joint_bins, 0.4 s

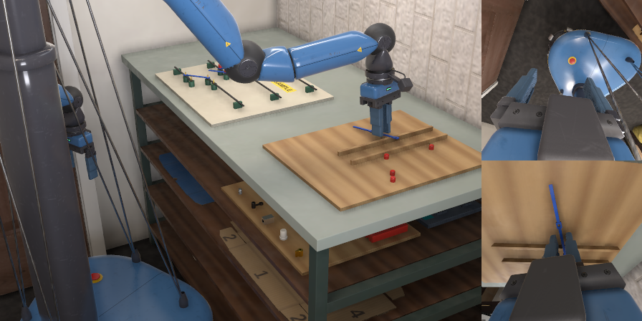R joints 42 28 73 -5 -98 -121, 464 -585 812, -2 -10 -99, 98 -20 0, 18. L joints 0 -37 99 0 -61 0, 151 216 597, 0 0 -100, 0 -100 0, 94. Torso joints 651. Base. Camera -894 -1244 1508, 69 56 -46, 62 -79 -4

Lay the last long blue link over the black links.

128 128 127 128 129 128 0 128 128 128 128 128 128 255 128 128 128 128
